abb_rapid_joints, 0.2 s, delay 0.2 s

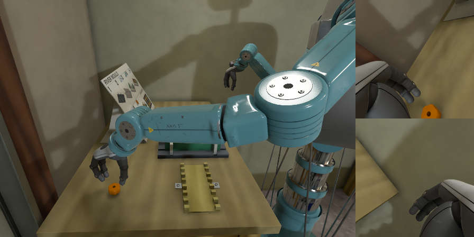R joints 15 7 -11 124 -24 -110 45, 429 -277 148, 1 -1 -100, 69 -73 1, 47, tips 15 15 124, 21 78 125, 4 78 126. L joints 38 56 -40 63 64 -40 3, 539 520 55, 1 0 -100, -100 -10 0, 43, tips 16 -18 124, 21 -76 125, 4 -76 125. Torso joints 383. Base. Camera 186 809 431, 42 -81 -41, -88 -47 2
T_ROB_R: MoveAbsJ [14.9,6.8,-10.8,124.0,-24.0,-110.1,44.6], vmax, fine, tool0;
T_ROB_R: g_MoveTo 47.3;
T_ROB_R: Set_thumb [15.0,15.5,124.0];
T_ROB_R: Set_index [21.3,78.0,125.4];
T_ROB_R: Set_middle [3.9,77.7,125.7];
T_ROB_L: MoveAbsJ [38.0,56.4,-40.0,62.9,64.2,-39.7,2.7], vmax, fine, tool0;
T_ROB_L: g_MoveTo 43.5;
T_ROB_L: Set_thumb [15.5,-17.6,124.1];
T_ROB_L: Set_index [21.4,-76.3,125.3];
T_ROB_L: Set_middle [4.4,-75.9,125.1];
Set_torso [383.5];
Set_base [0.0,0.0,0.0];

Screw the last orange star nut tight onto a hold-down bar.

T_ROB_R: g_MoveTo 47.8;
T_ROB_R: Set_thumb [14.5,15.4,124.0];
T_ROB_R: Set_index [20.7,78.2,125.3];
T_ROB_R: Set_middle [3.8,77.8,125.6];
T_ROB_L: MoveAbsJ [38.2,54.2,-40.3,59.1,65.0,-38.3,-0.6], vmax, fine, tool0;
T_ROB_L: g_MoveTo 43.6;
T_ROB_L: Set_thumb [15.6,-17.7,124.2];
T_ROB_L: Set_index [21.1,-77.0,125.0];
T_ROB_L: Set_middle [4.3,-76.4,125.0];
Set_base [-0.1,-0.1,0.0];
